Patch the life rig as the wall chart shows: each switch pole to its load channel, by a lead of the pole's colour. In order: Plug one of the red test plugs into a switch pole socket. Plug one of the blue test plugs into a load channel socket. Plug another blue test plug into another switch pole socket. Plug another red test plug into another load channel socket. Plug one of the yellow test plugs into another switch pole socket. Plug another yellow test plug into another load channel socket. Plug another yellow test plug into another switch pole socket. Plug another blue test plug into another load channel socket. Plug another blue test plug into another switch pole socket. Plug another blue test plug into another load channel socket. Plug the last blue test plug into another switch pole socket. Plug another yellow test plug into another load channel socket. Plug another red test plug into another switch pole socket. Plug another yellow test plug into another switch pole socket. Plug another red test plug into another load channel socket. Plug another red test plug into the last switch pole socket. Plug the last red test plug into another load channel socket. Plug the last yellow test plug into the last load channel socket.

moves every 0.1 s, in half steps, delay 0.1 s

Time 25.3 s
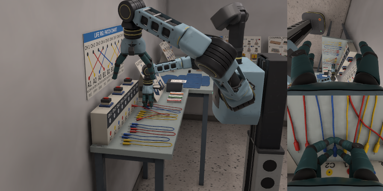C516 R509643690502600500476500403000t519492628i519503628m481511630r481489630e584577690 L493555508501598520400500506112t519566631i519434631m481434631r481566631e553534462

R472410454500496503500
R466420452 L501500499500498500500
R465434456
R469452469500498500500
R472470483
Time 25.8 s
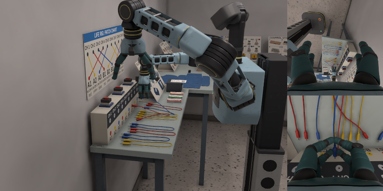C516 R503628682500600500478500403000t519492628i519503628m481511630r481489630e579574688 L493555508501598520400500505112t519566631i519434631m481434631r481566631e553534462

R480484491
R489494497
hold
hold
hold
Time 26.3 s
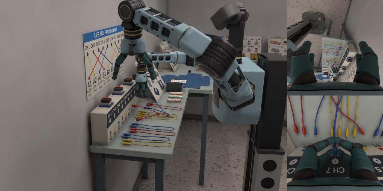C516 R500626681501600499478500402000t519492628i519503628m481511630r481489630e576573687 L493555508501598520400500505112t519566631i519434631m481434631r481566631e553534462

hold
hold
R496500501
R489500503
R484500504
R483500503
